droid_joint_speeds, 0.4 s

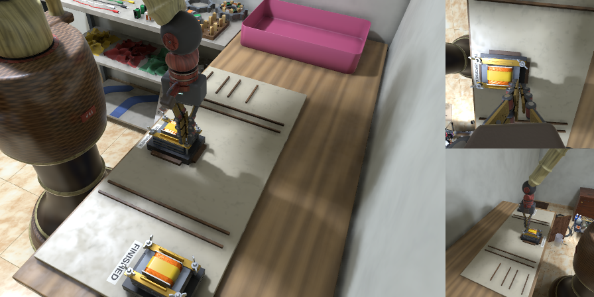R joints 2 16 39 93 0 32 -99, 561 -18 103, 1 0 -100, 99 12 1, 3. Torso joints 264. Base. Camera 875 -547 692, -26 64 -72, 91 41 4

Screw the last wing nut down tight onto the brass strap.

[-0.01, 0.01, 0.00, -0.01, -0.02, -0.01, 0.86, 0.97, 0.000, 0.000, 0.000, 0.000]
